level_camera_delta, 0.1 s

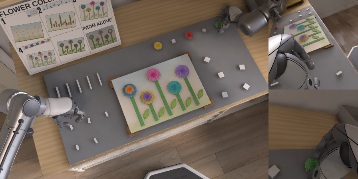R 379 1060 662, -28 96 5, 17 0 99, 16, tips 16 28 122, 18 72 124, 7 47 80, -11 43 71. L -219 940 187, 12 96 -26, -91 0 -41, 9, tips 17 -33 122, 18 -69 124, 7 -47 80, -11 -43 71. Base. Camera 1089, 0 95 31, 100 0 0

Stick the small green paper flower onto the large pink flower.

R500500500500500500496t500499500i500494500m500500500r500500499 L500500500500500500501t500499500i500500500m500499500r500500500 B500500500
